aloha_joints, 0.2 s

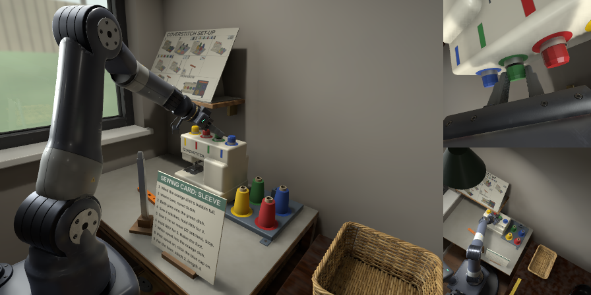R joints -20 25 88 -59 41 82, 621 76 263, 72 -33 -61, 41 91 0, 29. Torso joints 421. Base. Camera -62 -491 520, 73 59 -33, 64 -77 4
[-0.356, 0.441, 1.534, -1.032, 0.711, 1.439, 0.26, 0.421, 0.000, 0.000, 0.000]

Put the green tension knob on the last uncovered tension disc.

[-0.356, 0.442, 1.533, -1.032, 0.711, 1.439, 0.40, 0.421, 0.000, 0.000, 0.000]
